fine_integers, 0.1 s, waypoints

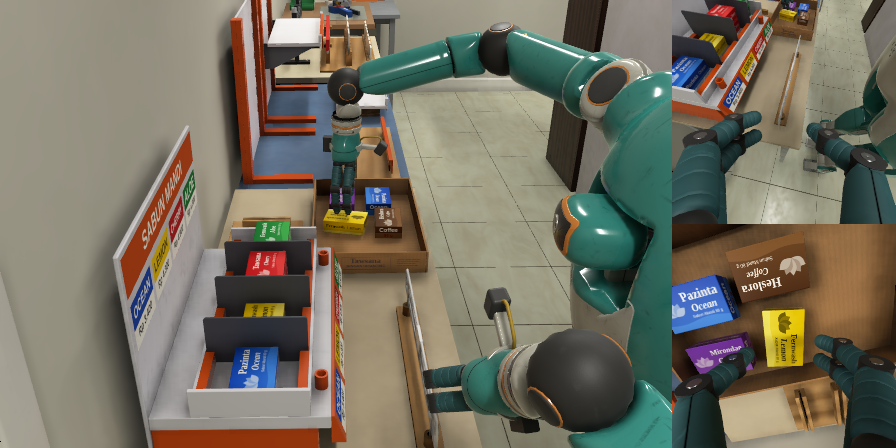R 437 -553 74, 0 1 -100, 20 98 1, 66, tips 0 -42 146, 12 41 146, -12 41 147. L 319 166 203, 13 -74 -66, -98 -17 1, 49, tips 0 34 146, 12 -33 147, -12 -33 147. Base. Camera 462 712 683, 0 -88 -47, -100 1 -1
43731,-55290,7415,3131,31242,85,6592,0,-4195,14588,1152,4127,14643,-1151,4086,14678,31871,16561,20281,18859,-15793,8457,4946,0,3397,14570,1152,-3258,14684,-1151,-3258,14684,0,0,0

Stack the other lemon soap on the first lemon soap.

43254,-55147,6344,3136,31248,83,6568,0,-4114,14586,1151,4083,14668,-1151,4003,14676,31924,16533,20311,18833,-15834,8515,5057,0,3455,14597,1152,-3348,14678,-1151,-3348,14678,13,5,-1
